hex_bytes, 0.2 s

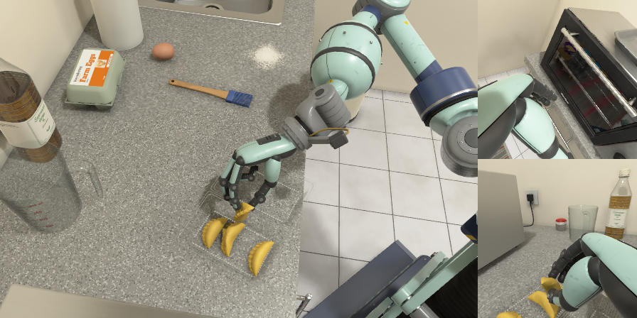R 42 621 343, -20 77 -60, -97 -22 4, 14, tips 15 34 123, 24 61 125, 7 65 124, -10 41 61. L 234 490 -140, -48 58 66, 55 -39 74, 96, tips 15 12 123, 21 -106 124, 4 -106 125, -13 -107 122. Camera 1613, 4 82 57, 100 -5 0

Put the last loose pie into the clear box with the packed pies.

8567DB8378087FF876DD4800800800800800800800800800800800800800800800800800800000800800800800800800800800800800800800
